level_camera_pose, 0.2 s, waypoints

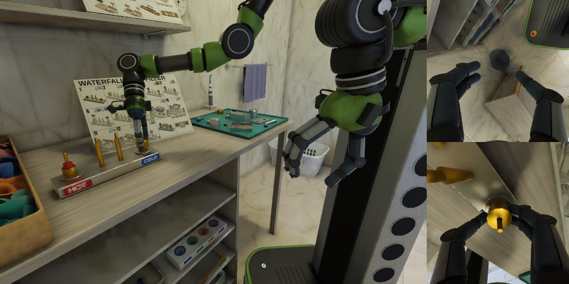R -246 240 638, -1 100 3, -24 -4 97, 31, tips 0 -24 144, 12 24 146, -12 25 146. L 168 182 309, -37 93 -1, 93 37 4, 60, tips 0 39 145, 12 -38 146, -12 -38 146. Base. Camera 314, -1 36 93, 100 2 0
R439560410499600503476496597031t500500500i500500500m500500500 L542545327463593499593537504060t500500500i500500500m500500500 B500500500

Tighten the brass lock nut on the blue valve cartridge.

R439560410500600504485496599017t500526488i500479493m500480493 L542545327462593499593538504060i500499500m500499500
